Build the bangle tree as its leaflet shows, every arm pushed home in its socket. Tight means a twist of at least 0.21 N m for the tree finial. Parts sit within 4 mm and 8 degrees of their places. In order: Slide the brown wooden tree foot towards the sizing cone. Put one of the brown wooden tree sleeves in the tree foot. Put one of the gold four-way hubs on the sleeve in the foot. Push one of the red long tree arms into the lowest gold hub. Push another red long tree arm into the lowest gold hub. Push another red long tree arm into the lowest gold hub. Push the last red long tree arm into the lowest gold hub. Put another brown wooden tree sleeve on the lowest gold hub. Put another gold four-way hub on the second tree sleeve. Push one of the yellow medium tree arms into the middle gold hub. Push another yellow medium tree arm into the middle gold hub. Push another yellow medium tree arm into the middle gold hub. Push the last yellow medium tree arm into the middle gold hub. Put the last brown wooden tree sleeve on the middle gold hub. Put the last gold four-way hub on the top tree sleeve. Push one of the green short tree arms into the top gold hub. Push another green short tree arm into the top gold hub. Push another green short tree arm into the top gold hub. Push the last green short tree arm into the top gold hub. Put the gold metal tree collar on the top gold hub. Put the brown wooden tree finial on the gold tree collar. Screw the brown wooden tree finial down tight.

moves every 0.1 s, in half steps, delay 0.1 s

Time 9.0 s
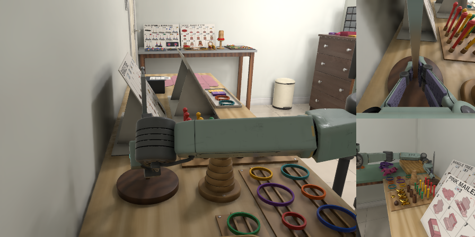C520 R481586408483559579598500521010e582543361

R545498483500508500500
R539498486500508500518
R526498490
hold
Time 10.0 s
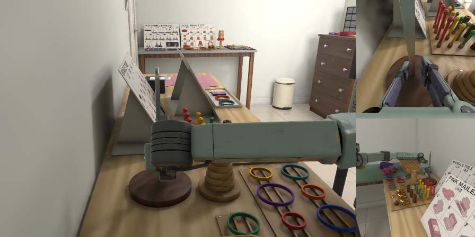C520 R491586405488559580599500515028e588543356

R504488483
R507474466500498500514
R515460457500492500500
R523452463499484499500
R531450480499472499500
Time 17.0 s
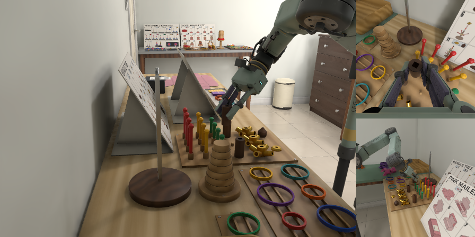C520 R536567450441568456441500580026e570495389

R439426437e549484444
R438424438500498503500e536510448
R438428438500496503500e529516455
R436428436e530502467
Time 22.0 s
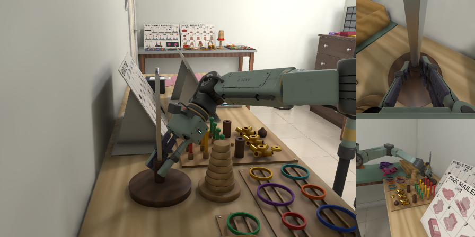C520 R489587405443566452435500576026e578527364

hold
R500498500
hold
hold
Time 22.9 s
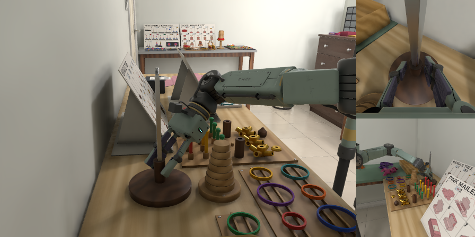C520 R491586406443567452435500576042e578527364

R562450546500498497500
R580456552503496494500
R594466558507496493500e498460513
R599474561509494492500e498428521
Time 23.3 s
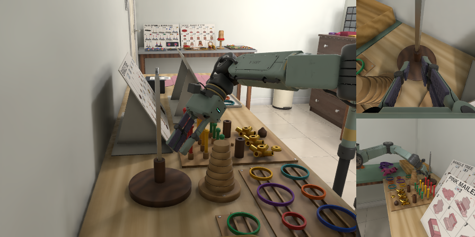C520 R502577414445568452434500575028e578523365

R599478564507494490500e491422535
R595484568507492490500e481456536
R592492576509492489500e474464546
R590496583509494489500e468464557
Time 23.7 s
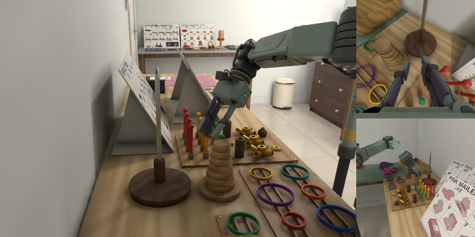C520 R524572429451574454431499572028e577510370

R584502586507494490500e459482562
R578508591507494490500e452496574
R570514594507494490500e455478587
R565518598507494493500e456480597
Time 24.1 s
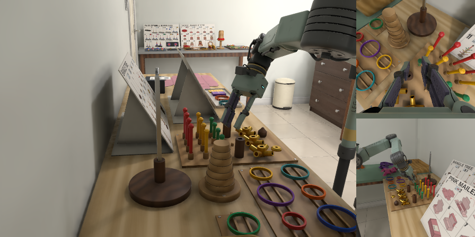C520 R541573447457579457428499570028e569506383

R564522602507494493500
R558528604507494490500
R555528604507494490500e466506610
R554528603507496493500e478492612
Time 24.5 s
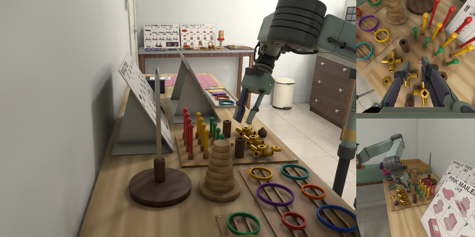C520 R553577467463583459425500566028e560505404

R555528604507496493500e484500613
R551530597507496493500e486522600
R542532581507496493500
R526530552
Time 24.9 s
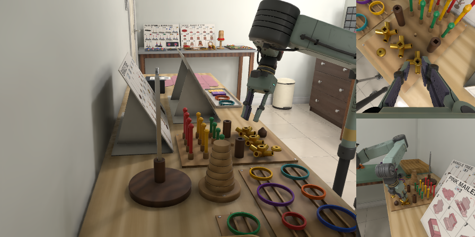C520 R564583487468586461423500564028e556506426

R510526523
R500516503
hold
hold
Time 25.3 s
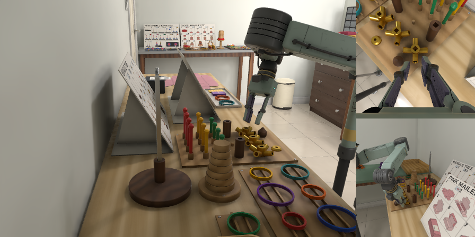C520 R566588492469587462423500564028e555510434

hold
R495512494501500499500
R491526487
R489532485
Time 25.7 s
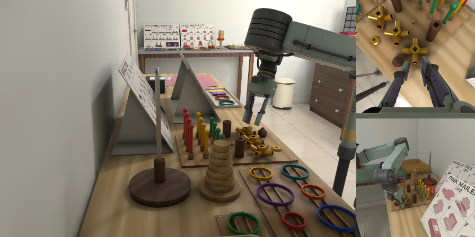C520 R566588492469587463423500564028e555511433

R491526490
R495514494
hold
hold
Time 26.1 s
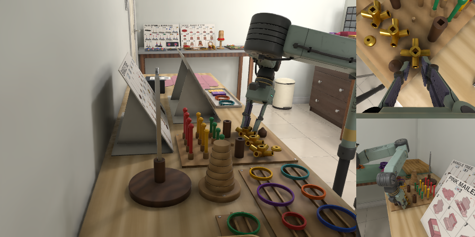C520 R564594489470588463423500564028e554513431

R500500500500500500472
hold
hold
hold
hold
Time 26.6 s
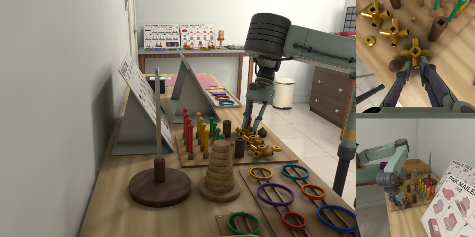C520 R564594489470588463423500564017e554513431

hold
hold
hold
R500480500
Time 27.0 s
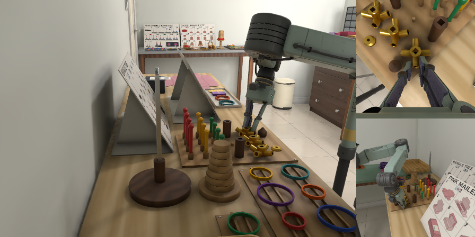C520 R564594489470588463423500564016e554513431

R497458497
R485434484
R469422466500498500500
R455418449
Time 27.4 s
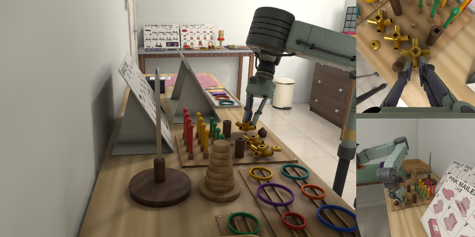C520 R563586488469588463423500564016e555509428

R446422438499498501500
R443430435499498501500
R441430432e529472419
R443432432499498501500e530478426
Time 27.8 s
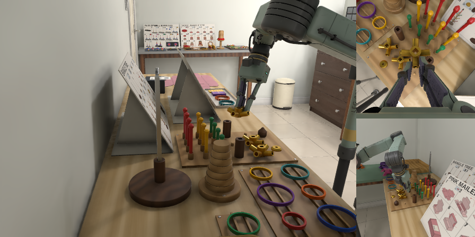C520 R553570477470588463422500563016e560500411

R441432430499496501500
R441434430
R438434429499496501500
R438436429
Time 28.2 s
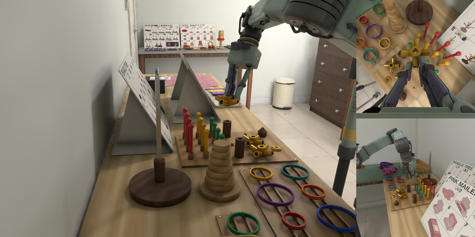C520 R541556462471588463421500561016e567495396

R439436428499498501500
R438436427499498501500
R441438430499496501500e525492469
R437438428
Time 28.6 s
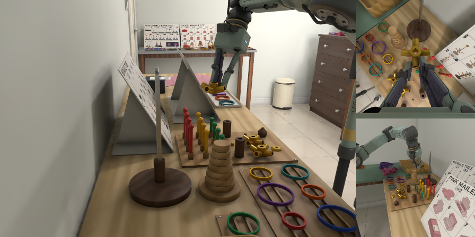C520 R530545450471588462420500560016e575492385

R437440428
R435442426499498501500
R435442429
R432446429499498501500
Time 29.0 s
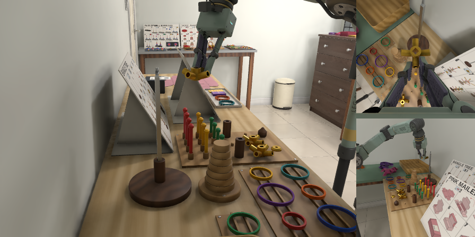C520 R515530433472588461419500558016e579490380

R429450429499498501500
R432456432
R436464439
R455484460
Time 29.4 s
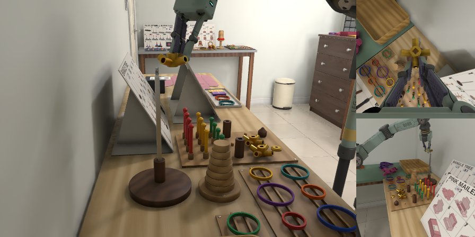C520 R501520418473588461418500557016e580488381

R477502481
R490506493499500501500
hold
hold
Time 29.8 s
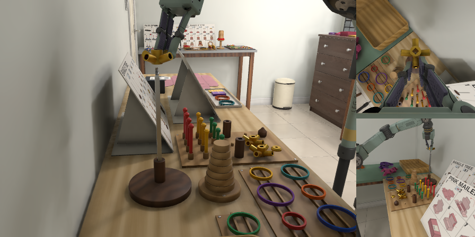C520 R495518412473588460418500557016e579489382

hold
R501506501
R501510501
R500518500500502500500
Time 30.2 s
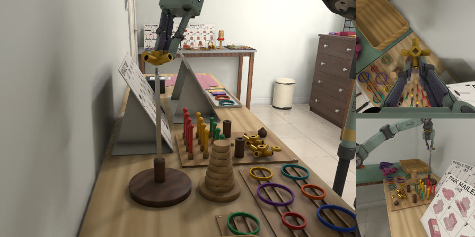C520 R495519412473588460418500557016e579489382

R500522500
R500524500
R499526501
R499532501
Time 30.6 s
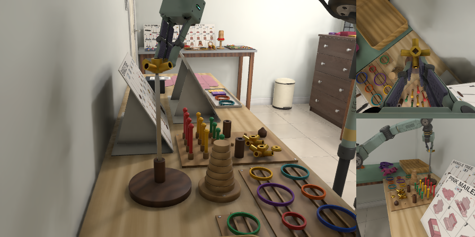C520 R495524412472588461418500558016e579491380

R500538500e495522488
R500558500
R500576500
R500588500
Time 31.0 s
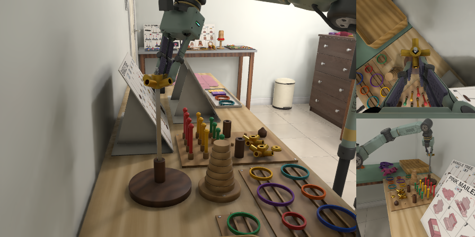C520 R494534412472588460418500558016e578495378

R500590500
R500594500
R500592500
R500592500
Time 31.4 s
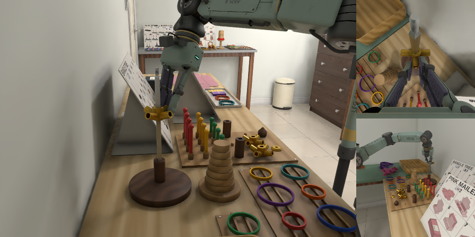C520 R494552412472588460418500558016e577503374

R501590501
R501582501
R500572500
R500550500
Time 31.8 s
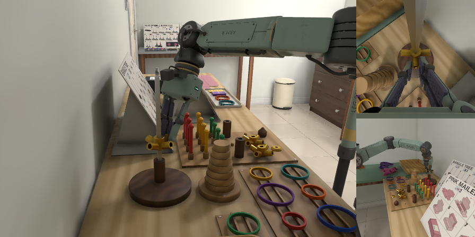C520 R494570412472588460418500558016e575511372

R500530500
R500514500
hold
hold
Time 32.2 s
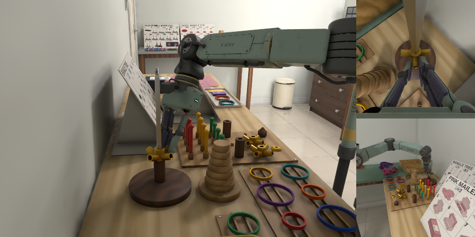C520 R494576412472588460418500558016e574514372

R500502500500500500512
hold
hold
hold
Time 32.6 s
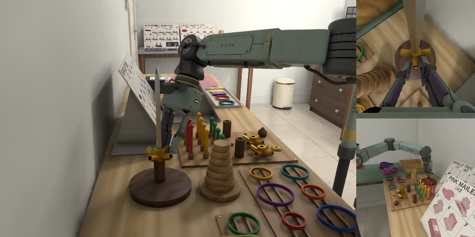C520 R494576412472587460418500558026e574515372

hold
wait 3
R505486506
R512470516
R521452532496504504500
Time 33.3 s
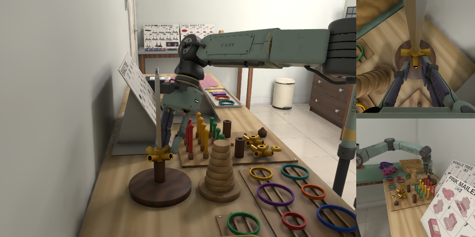C520 R494576412472587460418500558028e574514372

R529448549491508508500
R536456562485514514500
R540470570482518516500
R542480570479522519500e489476526
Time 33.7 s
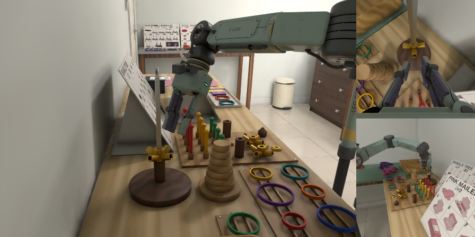C520 R500566422465583457422499562028e574507375

R544488568479522519500
R545500567479520519500
R547512566482520519500
R543526556484518518500
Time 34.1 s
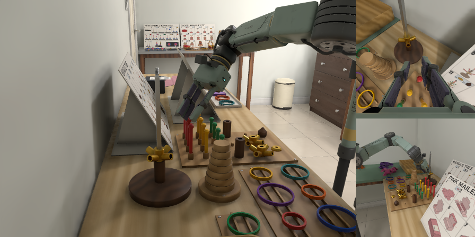C520 R510563436447570453432498574028e571503381

R538536541485516514500
R519534523488510508500
R501524504
R494512497500502500500
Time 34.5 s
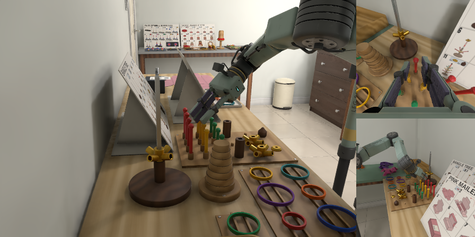C520 R517569445435559453441500581028e566503389

R497504497
hold
hold
hold
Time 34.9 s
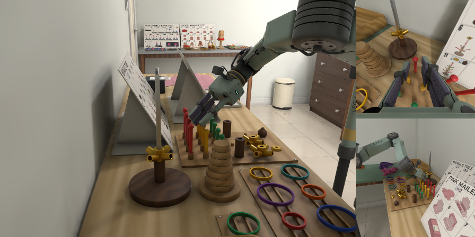C520 R516571445434559453442500582028e566504389

R489510491
R478518485
R474522480
R478518485
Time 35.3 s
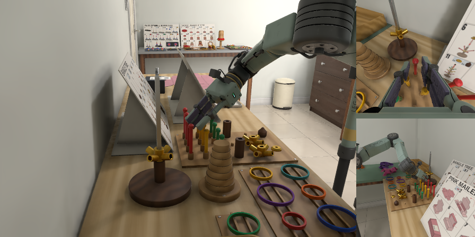C520 R513573443434559453442500581028e566505388

R488512490
hold
hold
R501498501499500501472
